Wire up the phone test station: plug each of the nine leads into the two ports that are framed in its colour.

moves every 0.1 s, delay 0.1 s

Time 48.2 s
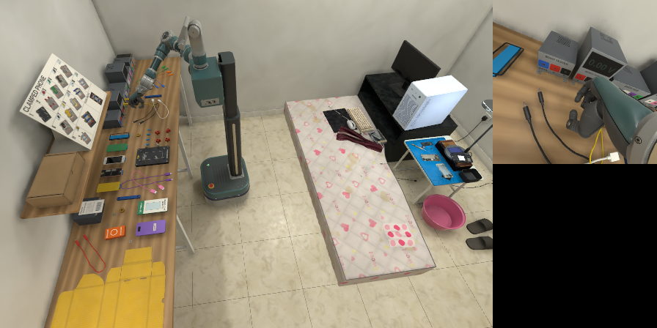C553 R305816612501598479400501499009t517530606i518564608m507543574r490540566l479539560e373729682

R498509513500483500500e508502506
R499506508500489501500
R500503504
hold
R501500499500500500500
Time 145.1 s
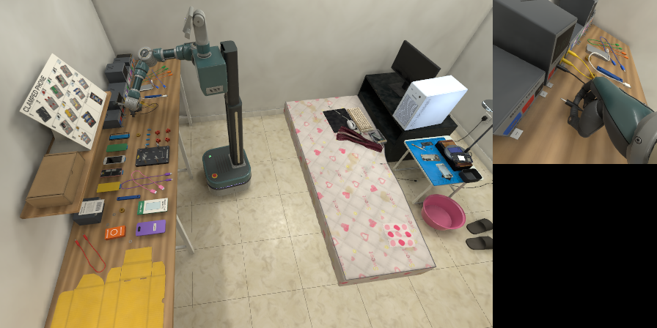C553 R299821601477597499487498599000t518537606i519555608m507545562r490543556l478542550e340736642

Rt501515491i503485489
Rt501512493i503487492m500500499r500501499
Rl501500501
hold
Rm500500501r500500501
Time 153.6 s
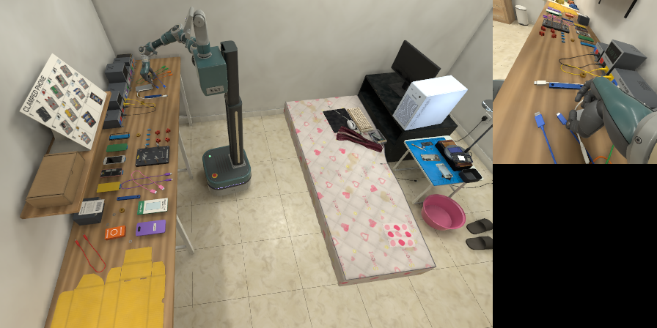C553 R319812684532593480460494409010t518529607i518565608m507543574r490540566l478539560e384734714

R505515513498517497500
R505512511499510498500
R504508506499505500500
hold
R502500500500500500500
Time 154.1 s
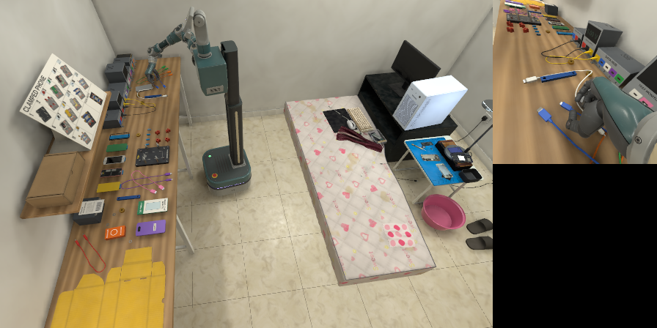C553 R321819690530591470440494420010t518529607i518564608m507543574r490540566l478539560e387735716

hold
R501499499
hold
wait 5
R502499498
hold
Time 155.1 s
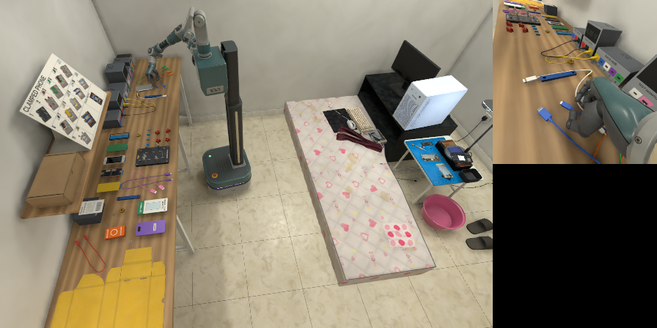C553 R321819690530591471440494420010t518529607i518564608m507543574r490540566l478539560e387735716

hold
hold
R501503496500503500500
R501508493500507501500
R503514490500510501500
R503517489500510500500
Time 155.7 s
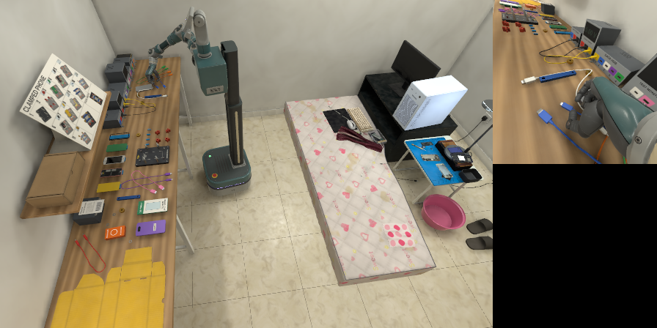C553 R321822687527591468434494425010t518529607i518564608m507543574r490540566l478539560e388735716

R503517492500507500500
R501515495
R501510498
R501507499
hold
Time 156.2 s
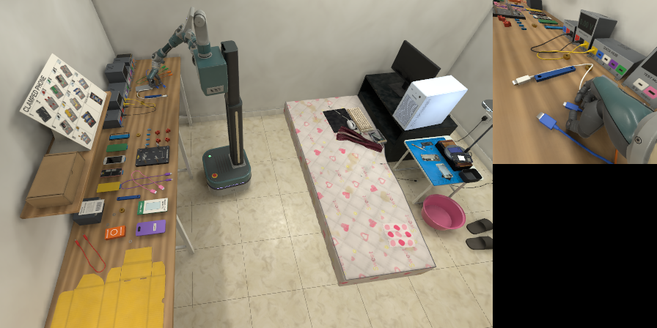C553 R321827685524591466430492429009t518529607i518563607m507543574r490540566l478539560e388736716

Ri500502501
Ri499503501
hold
Ri499504502
R501505499
R501503499t500503500i500500502
Rt500505500i500496501
Ri500495500
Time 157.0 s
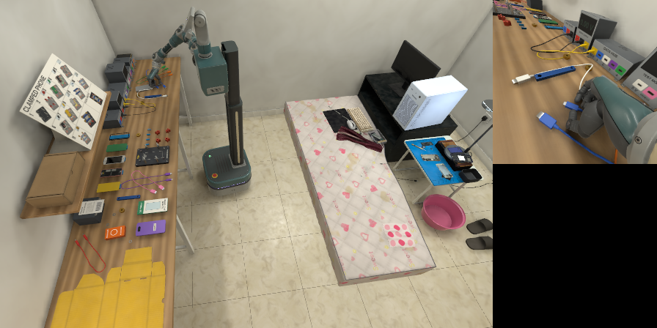C553 R321827685523591466430492429008t518531607i518563608m507543574r490540566l478539560e388736716

Rt500504500i500494500
Ri501494500
Rt500499499i500499499
Rt500503497i501494497m500500499r500501499l501501499
Rt500506496i501493496m500500497r500500497l501500497
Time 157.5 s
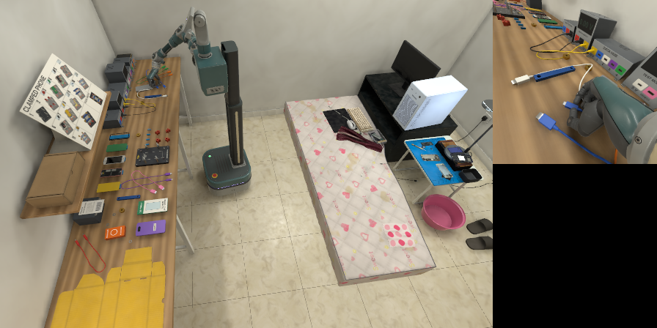C553 R321827685524591467430492429002t518534607i518558608m507543574r490540566l478539560e388736716

Rt500506497
Rt501507496i502492496m500500497r500500497l500500497
Rt501508496m500500497r500500497
Rt501509496i502491496m500500497l500501498
Ri501491495m500500497r500501497l501501498
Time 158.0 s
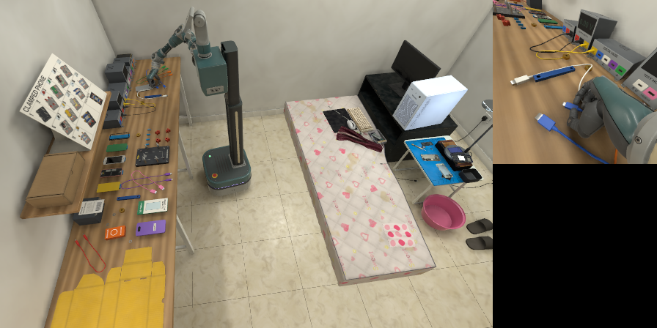C553 R321827684524591467430492429002t518533607i520557608m507543569r490540562l478539556e388736716

Rt501510495i501490494
hold
R503503504t500511494i501489493m500501498r500501498l500501498
R502503509
R500503513t501513493i502488492m500501498r500501498
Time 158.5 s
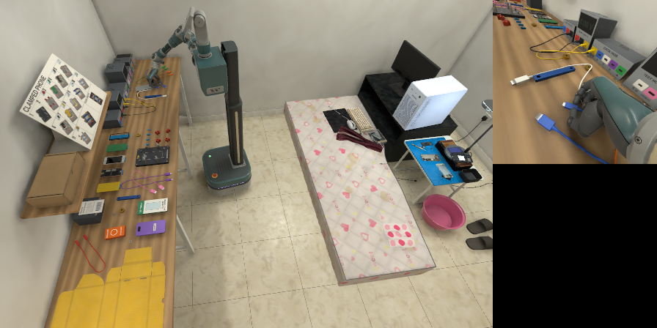C553 R321827685524591467430493429002t518533607i518557608m507544566r490541560l479541553e387736716

R499502514
R499502514t501514492i503487492m500500499r500501498l500500499
R499502512t500511494i501489494
Rt500504498i501496498r500499500
Rt500499500i501500500m500500501r500499501l500500501
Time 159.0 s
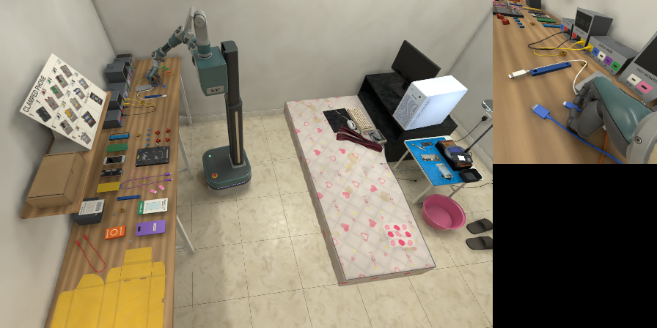C553 R320827691525591466430493429003t519533607i518557608m507545564r490542557l478541552e386738715

Rt500498500i501501500
R502501501t500497500i500502500
Rt499497500i499503500
Rt499495500i498507500m500500501r500500501l501500501
Rt499498500m500499505r500499504l501498503
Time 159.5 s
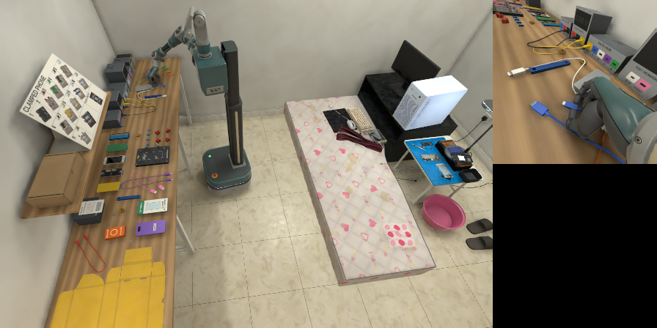C553 R320828692525591467430493429007t518530606i519560608m507545565r490542558l478541553e386738715

Rm500499507r500499504l500499503
Rt500501500r500499504l500500503
Rm500499503r500500504l500500503
Rm499500503r500500502l500500502
Rm499501503r500500502
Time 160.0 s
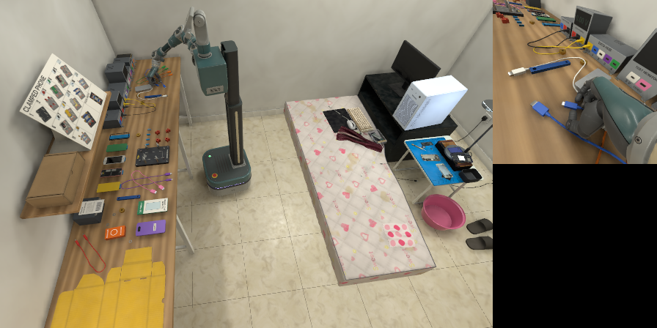C553 R320828692525591467430493429010t518529606i517565608m507543572r490540564l478540558e386738715

Rm499501503l501500501
Rm500501502
R501500499i500499500m500501500
R501502499l500499501
R502504500501500499500
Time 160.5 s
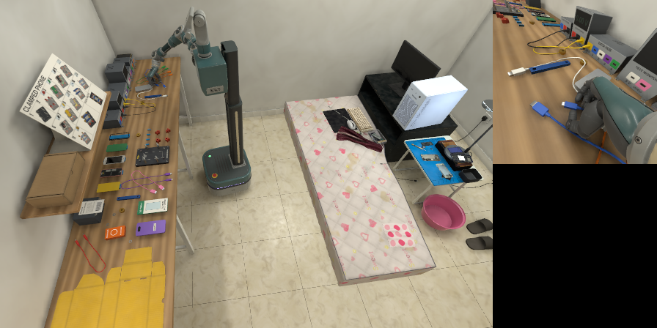C553 R320828692525591467430493429011t518529606i517565608m506544574r490540566l479540559e386738715

Rt499500500
Rm501500500
hold
hold
Rt499502501i500497500
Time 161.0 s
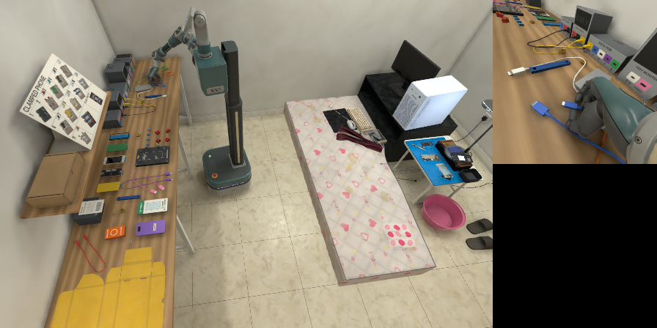C553 R320828692525591467430494429010t518530606i517565608m506544574r490540566l478539560e386738715

Rt500504501i501495500
Ri501495500
Ri501495500
Rt499502500i500495500
Rt499502500i500499500
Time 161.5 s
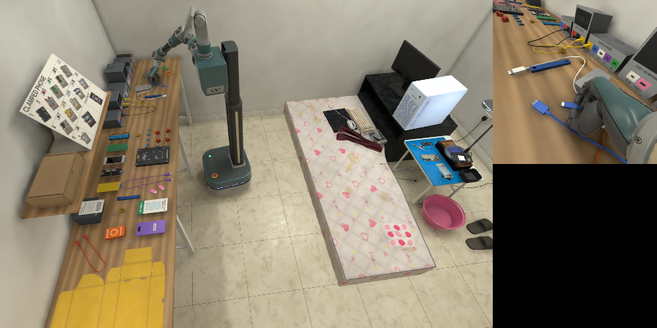C553 R320828692525591467430494429003t519533606i518558609m507543574r490540566l478539560e386738715

Rt500503498i501495497m500500499l500500499
Rt500509496i502489494m500500497r500500497l501500497
Rt501513493i503485491
R501502498i503486492m500500497r500500497l501501497
Rt500514493m500500497r500500497l501501497
